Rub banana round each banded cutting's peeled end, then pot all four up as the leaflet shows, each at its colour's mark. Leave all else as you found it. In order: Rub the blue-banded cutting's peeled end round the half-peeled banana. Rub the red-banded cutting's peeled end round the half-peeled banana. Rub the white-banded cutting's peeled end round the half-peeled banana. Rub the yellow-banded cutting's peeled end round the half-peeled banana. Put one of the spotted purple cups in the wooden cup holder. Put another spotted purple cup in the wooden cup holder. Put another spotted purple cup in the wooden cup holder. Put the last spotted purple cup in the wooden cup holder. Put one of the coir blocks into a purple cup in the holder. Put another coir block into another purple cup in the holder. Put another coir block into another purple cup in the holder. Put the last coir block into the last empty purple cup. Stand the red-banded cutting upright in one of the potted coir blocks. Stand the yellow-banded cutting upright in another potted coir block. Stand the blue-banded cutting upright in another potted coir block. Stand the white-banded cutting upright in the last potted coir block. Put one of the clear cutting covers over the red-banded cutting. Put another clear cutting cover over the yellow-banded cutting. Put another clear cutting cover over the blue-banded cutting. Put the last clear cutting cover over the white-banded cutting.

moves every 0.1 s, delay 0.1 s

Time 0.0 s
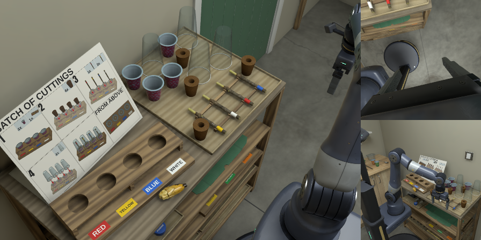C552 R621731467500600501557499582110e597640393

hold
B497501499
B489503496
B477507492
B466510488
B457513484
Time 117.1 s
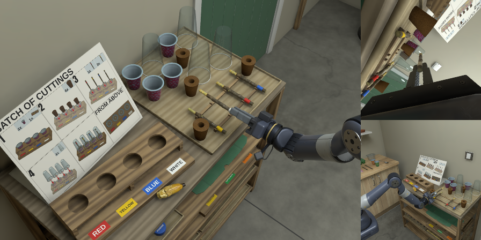C552 R543758464423503564441459431012e605686384

R508525521525500477500
R507538517512500489500
R505538510
R502527503501500499500
R501515500
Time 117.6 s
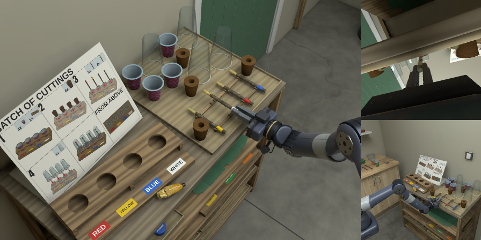C552 R546773473424505565435500424012e606701390

R501509499500501500515
hold
R500501499500500500500
hold
hold
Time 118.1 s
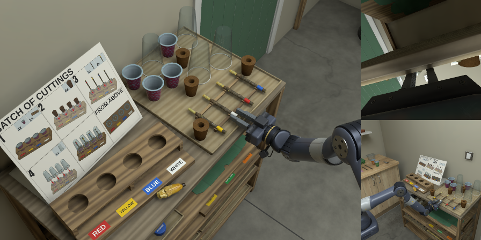C552 R546777473425505566434500425027e605703391

hold
hold
hold
R500499498
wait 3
R504488495
R507478489
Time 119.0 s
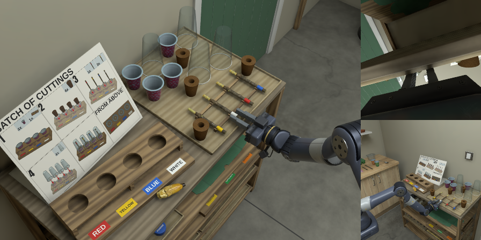C552 R546777473425505566434500425027e606701390

R502473479
R493474470
R481483464
R475495465500499500500
R479506474
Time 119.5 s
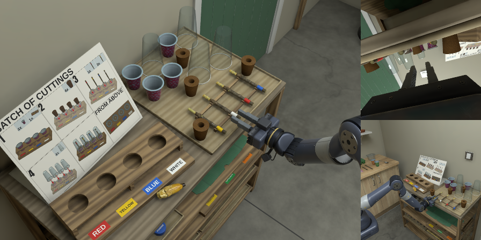C552 R542766458425505565434500424027e601688383

R490511486
R497509494
hold
hold
hold
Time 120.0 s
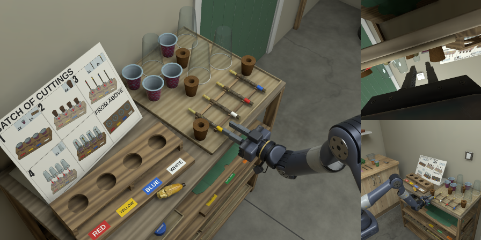C552 R538770453424505565435500424027e598690383

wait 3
R496506504
R492513508
R491515508501500500500
R493512506
R495509504
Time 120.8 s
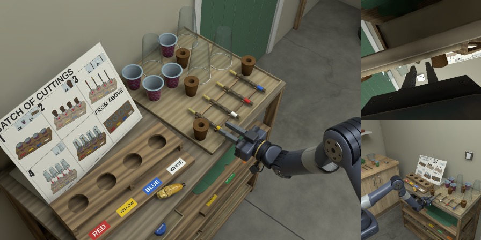C552 R535775456424505565435501424027e596697385

R497506503
hold
hold
R500499499500501500473
hold
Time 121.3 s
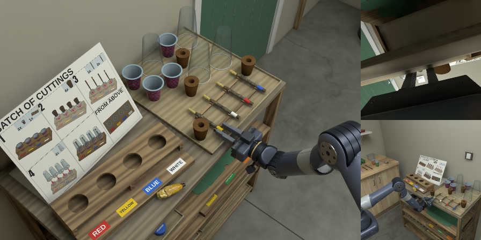C552 R533777458424505565435501424025e595699385

hold
hold
hold
hold
R503485501
R504469501499500501500
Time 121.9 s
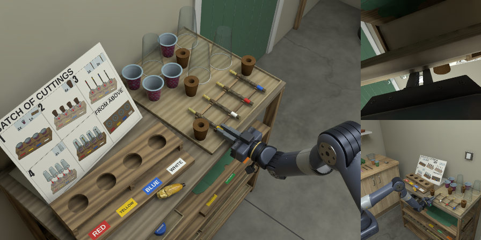C552 R533777458425505566434501425012e595697385

R504454497495500506500
R502451490491500511500
R495466471486500516500
R487485453482501521500
R484498444481501523500
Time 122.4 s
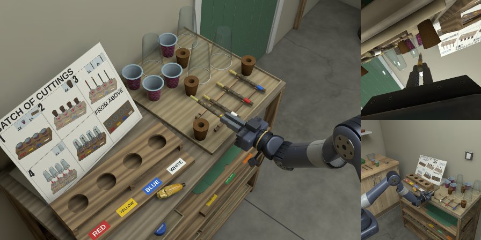C552 R533757449424502565436475427012e595680376

R484502443482500523500
R483504442482499523500
R483504443482499523500
R483505442481499523500
R483504443482498523500
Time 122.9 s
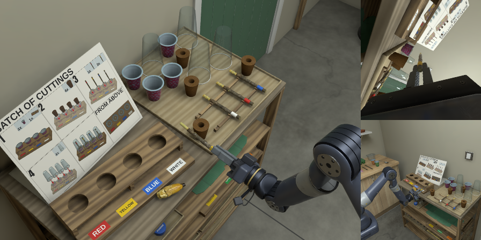C552 R523758419425492566458428444012e578681364

R483504443482498523500
R483505443483497523500
R483507445483497523500
R484512447483497523500
R487525456484496522500
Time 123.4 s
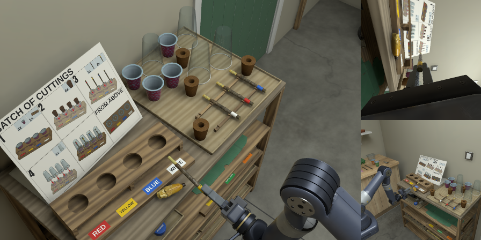C552 R514762388427483567497404473012e559689344

R490537468486496520500
R494537483491498513500
R499529494
R501515499
R501505500
